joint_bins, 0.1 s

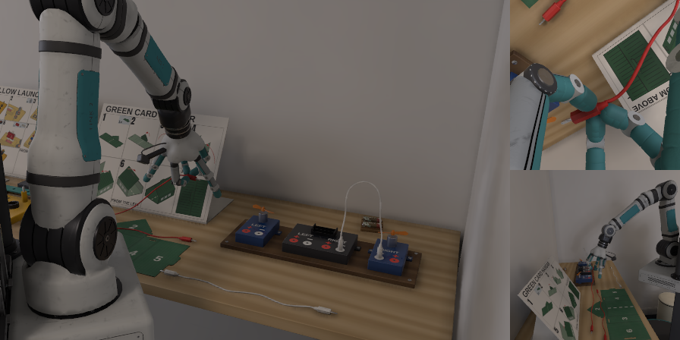R joints -54 4 123 1 29 5, 359 422 162, 23 34 -91, 62 67 41, 9, tips 0 -11 133, 100 -32 140, 7 10 133, -7 11 133, -89 -29 145. Torso joints 544. Base. Camera 42 -788 617, 36 87 -33, 93 -37 3

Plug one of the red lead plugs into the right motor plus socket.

130 114 136 127 127 126 0 128 128 128 128 128 128 128 128 128 128 128 128 128 128 128 128 128 128 128
